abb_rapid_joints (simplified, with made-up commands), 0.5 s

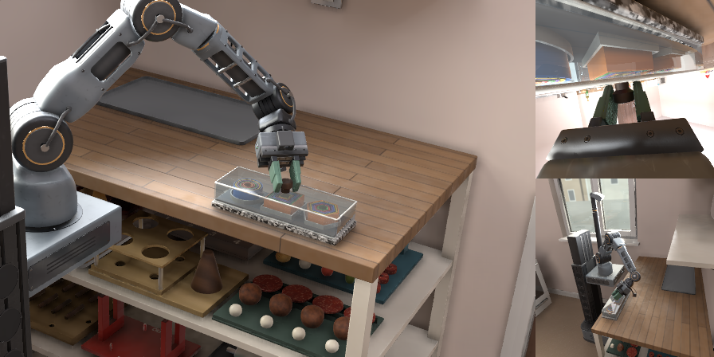R joints 36 37 97 -56 73 -47, 338 -391 83, -60 -55 -58, 67 -74 0, 27. Torso joints 469. Base. Camera -1087 -1095 827, 80 42 -42, 49 -87 7
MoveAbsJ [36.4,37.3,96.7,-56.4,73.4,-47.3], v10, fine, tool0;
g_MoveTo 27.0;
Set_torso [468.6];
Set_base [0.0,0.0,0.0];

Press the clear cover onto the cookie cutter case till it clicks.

MoveAbsJ [36.1,36.4,96.6,-56.1,74.1,-47.9], v20, fine, tool0;
g_MoveTo 0.4;
